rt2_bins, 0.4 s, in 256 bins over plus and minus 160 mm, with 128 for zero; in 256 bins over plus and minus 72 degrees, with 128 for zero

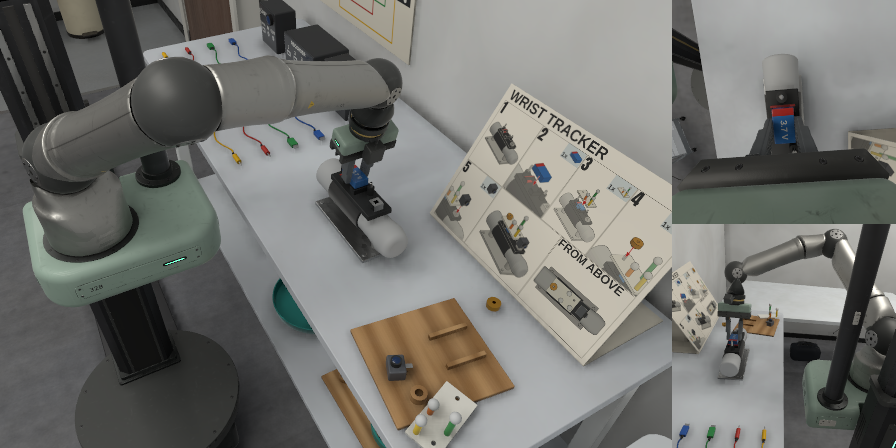R 166 477 127, -26 0 -97, -1 100 0, 29. Base. Camera 902 42 776, -65 35 -68, 47 88 0

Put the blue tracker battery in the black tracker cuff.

0 128 128 121 128 128 128 211 128 128 128
